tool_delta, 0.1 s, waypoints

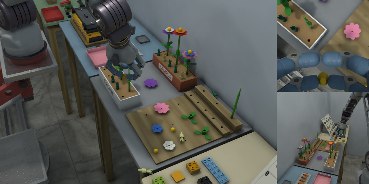R -36 529 731, 12 95 29, 92 0 -38, 1, tips 18 -11 128, 18 6 127, -18 14 130, -18 -13 130. Base. Camera 734, 0 64 77, 100 0 0

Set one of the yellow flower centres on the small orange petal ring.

R555472491499499504501i500500500m500493496r500507496 B500500500
